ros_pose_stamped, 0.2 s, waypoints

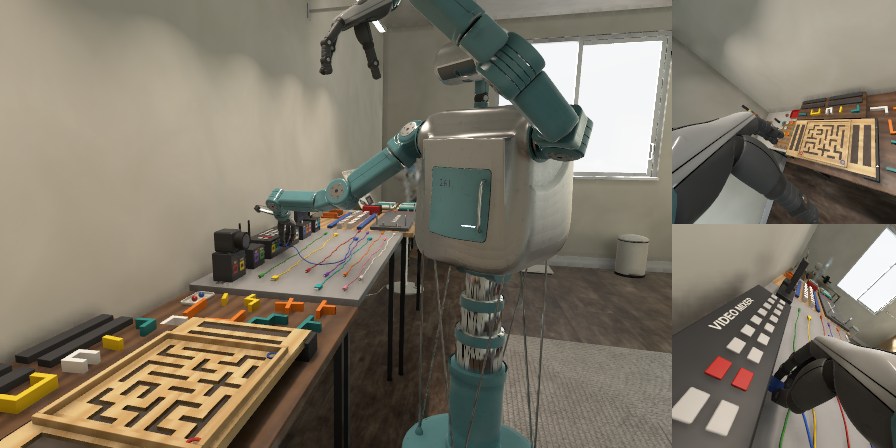R 259 -759 49, 5 -13 -99, -88 -48 2, 10, tips 12 36 124, 22 63 127, 3 60 126. L 556 101 575, 0 0 -100, -100 0 0, 96, tips 15 12 123, 21 -106 124, 4 -106 125. Base. Camera 1066 794 436, -55 -81 -18, -83 56 0
right_pose: {position: {x: 0.2594, y: -0.7587, z: 0.0494}, orientation: {x: 0.859, y: -0.506, z: 0.056, w: 0.045}}
right_gripper: {position: 0.0101}
right_thumb: {thumb_x: 0.0122, thumb_y: 0.0365, thumb_z: 0.1236}
right_index: {index_x: 0.0217, index_y: 0.0634, index_z: 0.1268}
right_middle: {middle_x: 0.0026, middle_y: 0.0597, middle_z: 0.1255}
left_pose: {position: {x: 0.5564, y: 0.1008, z: 0.5748}, orientation: {x: 0.707, y: -0.707, z: 0.001, w: 0.001}}
left_gripper: {position: 0.0960}
left_thumb: {thumb_x: 0.0152, thumb_y: 0.0120, thumb_z: 0.1231}
left_index: {index_x: 0.0212, index_y: -0.1057, index_z: 0.1242}
left_middle: {middle_x: 0.0041, middle_y: -0.1062, middle_z: 0.1253}
base: {forward: 0.0000, left: 0.0000, turn_left: 0.000}

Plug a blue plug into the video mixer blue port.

right_pose: {position: {x: 0.2692, y: -0.7664, z: 0.0494}, orientation: {x: 0.863, y: -0.499, z: 0.068, w: 0.044}}
right_gripper: {position: 0.0004}
right_thumb: {thumb_x: 0.0179, thumb_y: 0.0581, thumb_z: 0.1149}
right_index: {index_x: 0.0203, index_y: 0.0428, index_z: 0.1193}
right_middle: {middle_x: 0.0044, middle_y: 0.0515, middle_z: 0.1220}
left_pose: {position: {x: 0.5588, y: 0.0990, z: 0.5738}, orientation: {x: 0.707, y: -0.707, z: 0.000, w: 0.000}}
base: {forward: 0.0003, left: 0.0000, turn_left: 0.001}
